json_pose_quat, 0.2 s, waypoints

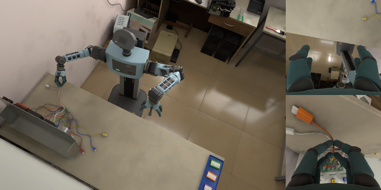R 294 -526 66, 66 13 -74, -19 98 0, 0, tips 18 -8 132, 19 8 133, -19 8 133, -19 -9 133. L 454 299 461, 0 0 -100, 0 -100 0, 112, tips 19 66 131, 19 -66 131, -19 -66 131, -19 66 131. Base. Camera 1026 295 1730, -46 -5 -89, -28 96 8
{"right": {"position": [0.294, -0.526, 0.066], "rotation": [0.356, -0.092, 0.929, 0.033], "gripper": 0.000, "thumb": [0.018, -0.008, 0.132], "index": [0.019, 0.008, 0.133], "middle": [-0.019, 0.008, 0.133], "ring": [-0.019, -0.009, 0.133]}, "left": {"position": [0.454, 0.299, 0.461], "rotation": [0.000, -1.000, -0.001, 0.001], "gripper": 0.112, "thumb": [0.019, 0.066, 0.131], "index": [0.019, -0.066, 0.131], "middle": [-0.019, -0.066, 0.131], "ring": [-0.019, 0.066, 0.131]}, "base": [0.000, 0.000, 0.000]}

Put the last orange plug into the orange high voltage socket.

{"right": {"position": [0.294, -0.511, 0.044], "rotation": [0.356, -0.110, 0.927, 0.045], "thumb": [0.018, 0.011, 0.123], "index": [0.019, -0.020, 0.117], "middle": [-0.019, -0.019, 0.117], "ring": [-0.019, 0.017, 0.118]}, "left": {"position": [0.454, 0.298, 0.461]}}
